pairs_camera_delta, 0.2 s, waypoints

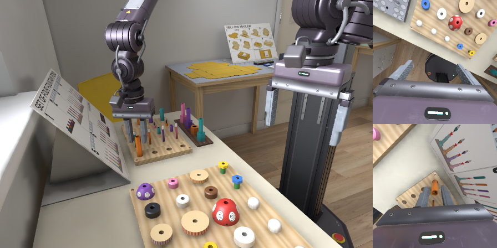R -144 42 730, 4 91 41, -99 -2 15, 30. L 214 7 462, 4 91 42, -69 -28 67, 110. Camera 1133, -3 -91 -42

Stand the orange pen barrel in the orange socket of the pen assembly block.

R: position x=+0 y=+0 z=+0 rotation rx=+0.0 ry=+0.0 rz=-0.1 grip=-30 | L: position x=+0 y=+0 z=+0 rotation rx=+0.0 ry=-0.1 rz=+0.0
